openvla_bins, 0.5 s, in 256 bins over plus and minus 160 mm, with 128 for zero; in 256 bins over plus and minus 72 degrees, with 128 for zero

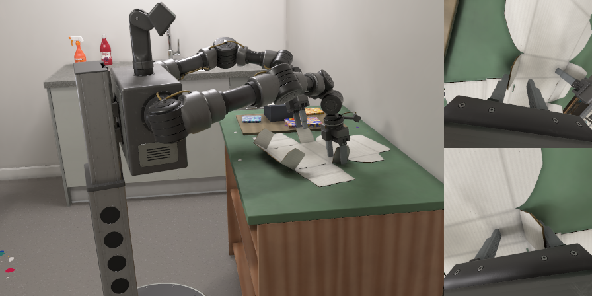R 418 32 1674, 17 92 36, 35 28 -89, 74. L 325 -86 1867, 19 98 -8, 30 -14 -94, 38. Base. Camera 652, -4 -94 -35

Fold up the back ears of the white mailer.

128 128 128 128 128 128 173 137 129 100 129 128 128 53 128 128 128
